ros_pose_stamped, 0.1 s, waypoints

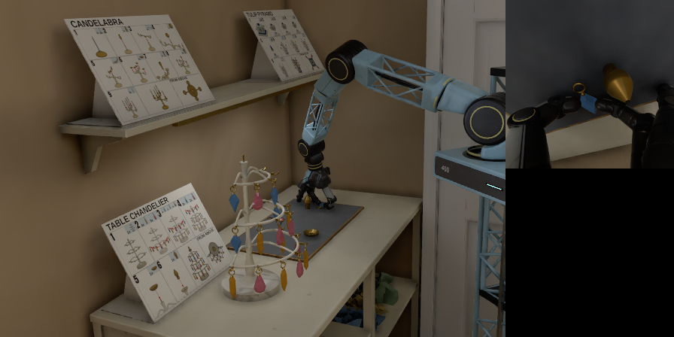R 251 -758 14, -20 -13 -97, 28 -96 7, 21, tips 0 -26 157, 30 116 164, 0 18 159, -30 112 167. Base. Camera 1190 1319 788, -29 -92 -26, -95 31 -5
pose: {position: {x: 0.2507, y: -0.7583, z: 0.0144}, orientation: {x: 0.983, y: 0.139, z: -0.111, w: 0.049}}
gripper: {position: 0.0211}
thumb: {thumb_x: 0.0000, thumb_y: -0.0259, thumb_z: 0.1571}
index: {index_x: 0.0303, index_y: 0.1159, index_z: 0.1637}
middle: {middle_x: 0.0000, middle_y: 0.0184, middle_z: 0.1595}
ring: {ring_x: -0.0303, ring_y: 0.1121, ring_z: 0.1666}
base: {forward: 0.0000, left: 0.0000, turn_left: 0.000}

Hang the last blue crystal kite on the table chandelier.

pose: {position: {x: 0.2503, y: -0.7577, z: 0.0142}, orientation: {x: 0.983, y: 0.138, z: -0.115, w: 0.045}}
gripper: {position: 0.0073}
thumb: {thumb_x: 0.0000, thumb_y: -0.0232, thumb_z: 0.1564}
index: {index_x: 0.0303, index_y: 0.1126, index_z: 0.1661}
middle: {middle_x: 0.0000, middle_y: 0.0137, middle_z: 0.1574}
ring: {ring_x: -0.0303, ring_y: 0.1119, ring_z: 0.1668}
base: {forward: 0.0003, left: -0.0001, turn_left: -0.001}
